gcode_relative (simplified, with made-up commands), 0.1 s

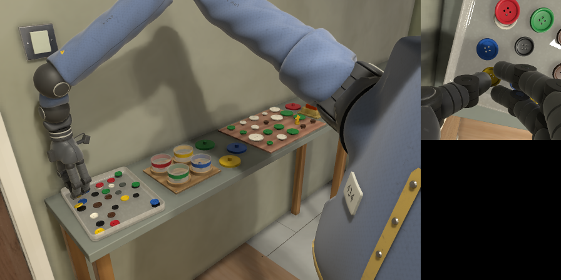R 780 -508 32, -1 -1 -100, -77 64 0, 0, tips 0 -11 176, 15 12 178, -15 11 178. Base. Camera 387 376 612, -2 -90 -44, -100 4 -3

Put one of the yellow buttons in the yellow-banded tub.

G91 G1 X0.0 Y0.5 Z12.2 A0.0 B0.0 C0.0 S0.0
